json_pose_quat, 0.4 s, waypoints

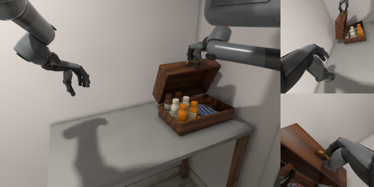R 466 -263 317, 34 -25 -90, 90 -18 39, 15, tips 17 31 123, 25 62 125, 6 63 125, -14 63 121. L 557 303 283, -1 -17 -99, -48 87 -14, 56, tips 17 -10 124, 27 -83 125, 6 -83 125, -16 -83 121. Camera -134 461 537, 77 -50 -40, -56 -83 -3
{"right": {"position": [0.466, -0.263, 0.317], "rotation": [0.211, 0.765, 0.606, 0.057], "gripper": 0.015, "thumb": [0.017, 0.031, 0.123], "index": [0.025, 0.062, 0.125], "middle": [0.006, 0.063, 0.125], "ring": [-0.014, 0.063, 0.121]}, "left": {"position": [0.557, 0.303, 0.283], "rotation": [0.027, 0.244, -0.966, 0.081], "gripper": 0.056, "thumb": [0.017, -0.010, 0.124], "index": [0.027, -0.083, 0.125], "middle": [0.006, -0.083, 0.125], "ring": [-0.016, -0.083, 0.121]}}

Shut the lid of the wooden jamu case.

{"right": {"position": [0.383, -0.246, 0.275], "rotation": [0.317, 0.757, 0.566, 0.077], "thumb": [0.016, 0.031, 0.124], "ring": [-0.014, 0.062, 0.120]}, "left": {"position": [0.556, 0.303, 0.283], "rotation": [0.026, 0.244, -0.966, 0.081], "gripper": 0.057, "thumb": [0.018, -0.010, 0.124], "index": [0.026, -0.083, 0.124], "middle": [0.006, -0.084, 0.124], "ring": [-0.015, -0.083, 0.121]}}
